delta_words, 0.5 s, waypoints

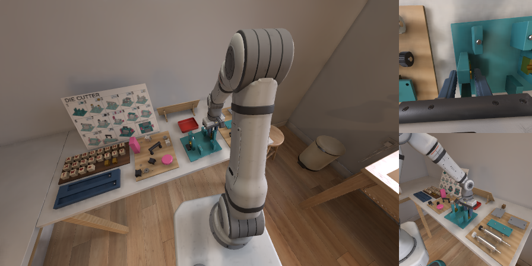R 75 588 518, 0 100 -1, -90 0 -43, 31. Base. Camera 657, 0 75 66, 100 0 0

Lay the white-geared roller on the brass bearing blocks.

R right 5 up 60 cw 6 B500500500
